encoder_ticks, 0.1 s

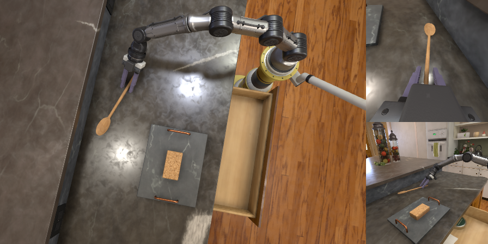R joints 36 48 18 50 56 53 -94, 636 -272 929, 67 33 -67, 44 -90 0, 31. Camera 600 92 1945, -7 -10 -99, -82 57 0
2462,2596,2252,2622,2689,2646,978,31

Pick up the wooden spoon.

2460,2597,2255,2623,2690,2640,976,0
